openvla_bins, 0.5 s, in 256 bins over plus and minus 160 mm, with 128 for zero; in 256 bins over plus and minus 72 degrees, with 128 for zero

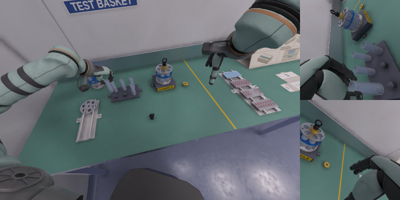R 212 -98 353, 6 60 79, 25 -78 57, 81, tips 13 -10 103, 18 89 104, 3 90 105. L -214 -94 499, -17 37 91, -74 56 -37, 19, tips 12 -22 104, 18 -53 105, 3 -54 105. Base. Camera 464, -6 -60 -80

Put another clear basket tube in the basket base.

128 128 128 128 128 128 255 128 128 128 128 128 128 128 128 128 78 64 138 128 126 125 12 128 128 128 128 128 128 128 128 128 128 128 128
